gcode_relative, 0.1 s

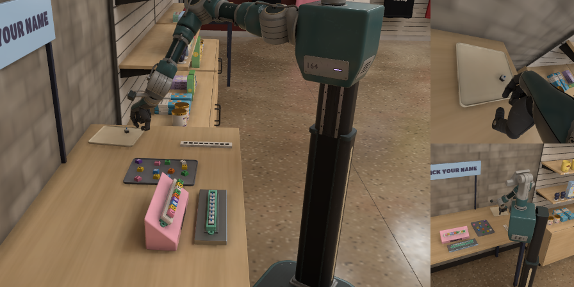R 203 -626 42, 1 0 -100, -23 -97 0, 11, tips 18 29 107, 17 65 108, 6 44 74, -10 40 66, -21 39 60. Base. Camera 1329 456 678, -76 -51 -41, -56 83 2

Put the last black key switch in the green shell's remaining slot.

G91 G1 X-4.8 Y-20.5 Z-3.6 A0.0 B0.2 C-1.9 S11.1
